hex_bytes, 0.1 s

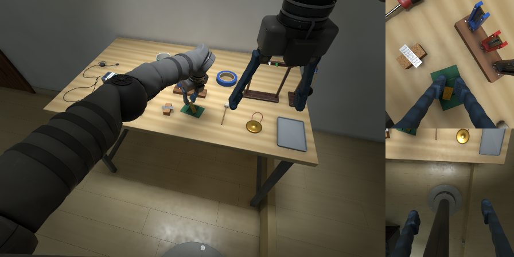R 156 275 290, 0 100 0, 100 0 -3, 124. L -15 585 633, -17 96 24, 82 0 58, 17. Camera 640, 0 78 62, 100 0 0

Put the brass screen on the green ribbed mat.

8008008008008008000008117F882E813835808E8A
